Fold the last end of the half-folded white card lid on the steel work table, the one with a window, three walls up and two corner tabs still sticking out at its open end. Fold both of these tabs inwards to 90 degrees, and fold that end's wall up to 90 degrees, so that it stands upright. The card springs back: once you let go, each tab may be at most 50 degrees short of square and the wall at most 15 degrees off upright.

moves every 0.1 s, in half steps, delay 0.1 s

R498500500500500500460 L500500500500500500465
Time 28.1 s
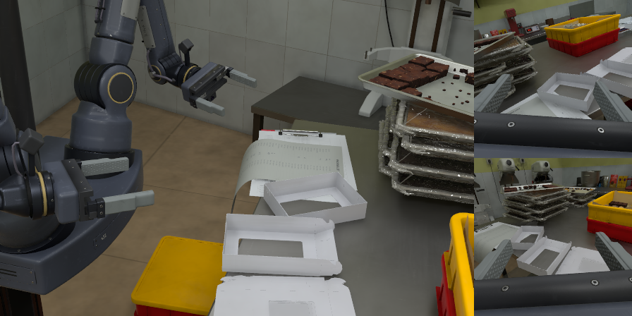C527 R464614447590507544544496410110e390542454 L504628567578507438439530426110e442548604

R510502504500498506460 L512500496502504502500
R528504510498494514460 L530502488504510506500
R548510515496490524460 L554502477508516510500
R562514521494488530460 L570506469510522512500
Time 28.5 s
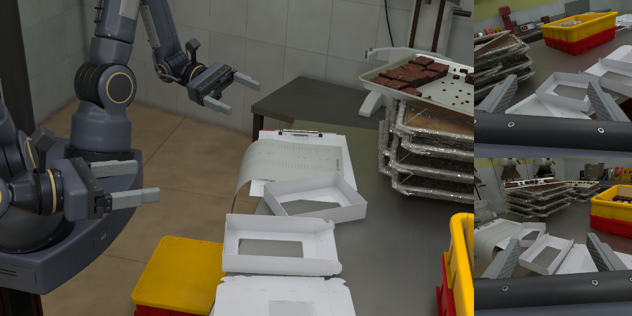C527 R470615448586516548548500412073e389542454 L511629564574512433433529432079e442548604

R570518523494488534463 L573508465512526514500
R574522527493488538500 L573510463512526516500
R576526527491492538500 L567512461512526516500
R578530529489494536500 L559514461512526514500
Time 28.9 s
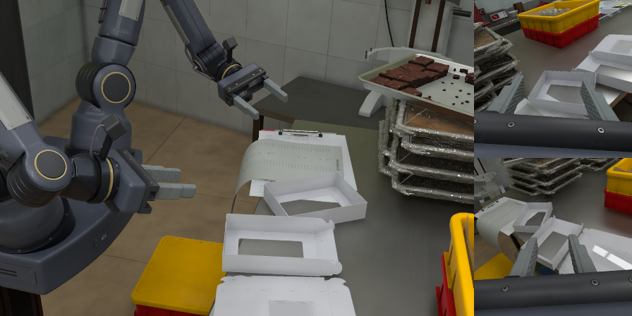C527 R485620454575540553554509417036e390544449 L526631556558525422419526448075e450551606

R578540531484498534500 L553518461512526514500
R581550535482504534500 L549520461512526514500
R575560537480514528500 L545522459512526516500
R567570537480524522500 L539522459512526516500
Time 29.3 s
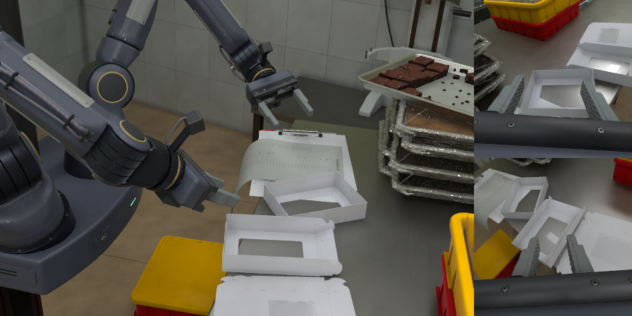C527 R502630461564562546550512414036e402548437 L537636548539537416408521467075e462556606

R548572533482532512500 L533524460512526514500
R530568530486536502500 L525528460512526514500
R514566524488538496500 L521530458512526514500
R502562518492538492500 L517532458512526514500
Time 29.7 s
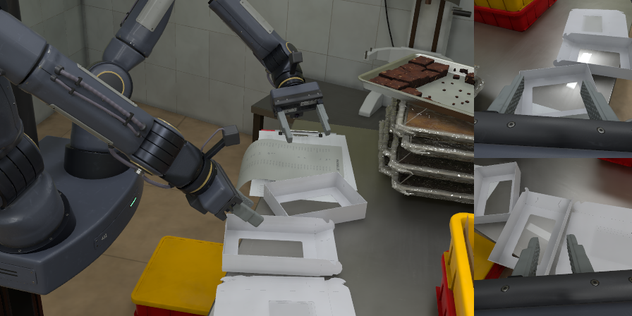C527 R510643466568568526531506405036e413550434 L543641540520547414402514485075e472561604

R494558514494538490500e574534479 L511532456512526514500
R488554512496538488500e584540485 L507536454512526514500
R486544512496532488500e584538493 L503532458510522514500
R488530506498526490500e568536495 L500526470508518510500
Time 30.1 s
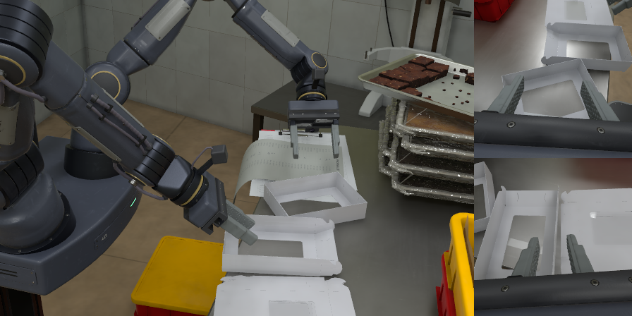C527 R509655470577564504505501400036e428556431 L545648531498555416400504504075e484568597

R492516502500516494500e544524497 L496514482506510506500
L496506492502504502500
hold
hold
